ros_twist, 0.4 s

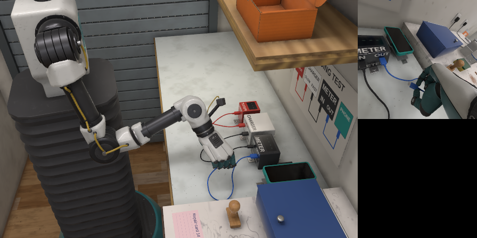R 436 -362 67, 8 8 -99, 45 -89 -3, 2, tips 17 34 106, 19 57 108, 7 45 62, -10 43 56, -22 42 50. Base. Camera 136 -1095 907, 17 76 -63, 97 -24 -4

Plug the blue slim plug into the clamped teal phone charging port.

twist: {linear: {x: 0.148, y: -0.112, z: -0.024}, angular: {x: -0.04, y: -0.05, z: -1.15}}
gripper: {position: 0.000}
thumb: {thumb_x: 0.000, thumb_y: 0.000, thumb_z: 0.000}
index: {index_x: 0.000, index_y: 0.000, index_z: 0.000}
middle: {middle_x: 0.000, middle_y: 0.000, middle_z: 0.000}
ring: {ring_x: 0.000, ring_y: 0.000, ring_z: 0.000}
little: {little_x: 0.000, little_y: 0.000, little_z: 0.000}
cmd_vel: {linear: {x: 0.000, y: 0.000}, angular: {z: 0.000}}
